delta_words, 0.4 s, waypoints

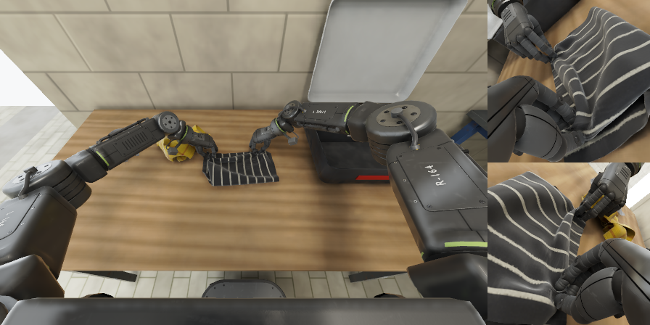R 59 529 467, -7 100 1, -100 -7 3, 1, tips 13 35 103, 20 49 105, 5 48 104, -8 34 50, -18 33 46. L -132 529 440, 7 100 1, -97 7 -22, 1, tips 14 -34 103, 20 -49 105, 5 -47 104, -8 -34 52, -18 -34 46. Base. Head 0 52. Camera 549, 0 79 61, 100 0 0

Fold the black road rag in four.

R right 5 up 1 away 1 open 24t499486501i500510500m501511501r500500505l500500502 L left 6 away 1 open 23t499514501i500490500m501489501r500500503l500501503
